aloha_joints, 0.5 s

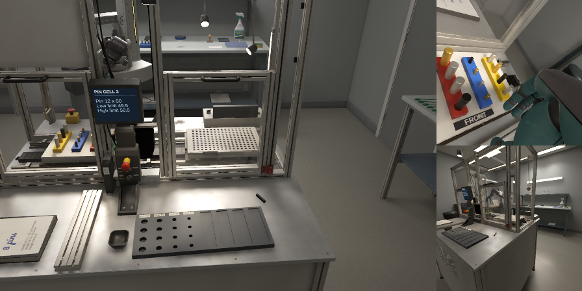R joints 27 104 94 -34 -87 64, 556 -367 1132, 1 -1 -100, -6 -100 1, 40, tips 15 20 122, 21 75 123, 4 75 123, -12 76 119, -27 77 107. Torso joints 697. Base. Camera 1985 -1039 1718, -62 62 -49, 70 72 2
[0.470, 1.807, 0.094, -0.591, -1.517, 1.109, 0.43, 0.015, 0.020, 0.122, 0.021, 0.075, 0.123, 0.004, 0.075, 0.123, -0.012, 0.076, 0.119, -0.027, 0.077, 0.107, 0.697, 0.000, 0.000, 0.000]

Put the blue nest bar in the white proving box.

[0.428, 1.882, 0.047, -0.538, -1.513, 0.944, 0.43, 0.015, 0.020, 0.122, 0.021, 0.076, 0.123, 0.004, 0.075, 0.123, -0.012, 0.076, 0.119, -0.027, 0.078, 0.108, 0.697, 0.000, 0.000, 0.000]
